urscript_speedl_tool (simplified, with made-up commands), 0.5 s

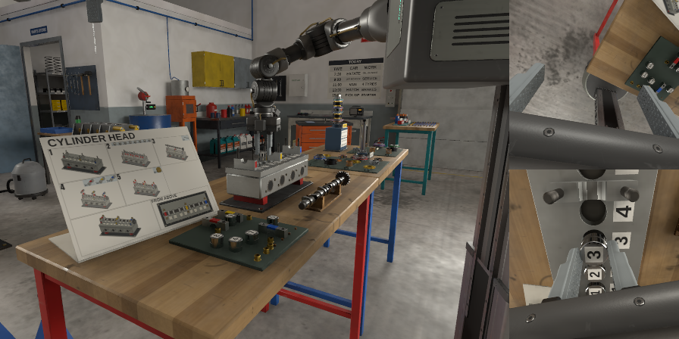R 30 184 1160, -1 100 0, 94 1 -34, 31. L -260 -126 486, 0 100 0, 28 0 96, 110. Base. Camera 343, 0 21 98, 100 0 0

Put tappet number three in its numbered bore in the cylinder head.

right: speedl(in_tool([0.000, -0.002, 0.022, 0.00, 0.00, 0.02]), a=5)
right: rq_move(255)
left: speedl(in_tool([0.000, 0.000, 0.000, 0.00, 0.00, 0.00]), a=5)
left: rq_move(0)
set_base([0.000, 0.000, 0.000])
